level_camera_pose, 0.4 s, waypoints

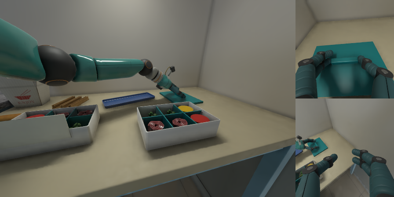R 341 -78 175, 29 56 77, 93 1 -36, 36, tips 0 -27 145, 12 26 147, -12 26 146. L 169 161 530, 78 56 27, 25 12 -96, 63, tips 0 41 146, 12 -37 147, -12 -42 147. Base. Head 32 20. Camera 194, 0 35 94, 100 0 0
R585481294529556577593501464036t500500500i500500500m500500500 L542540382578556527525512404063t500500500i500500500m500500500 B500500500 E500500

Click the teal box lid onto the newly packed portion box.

R585480293528556578594501465036t500499500 L542540382578556527525512404045t500488498i500506499m500509499
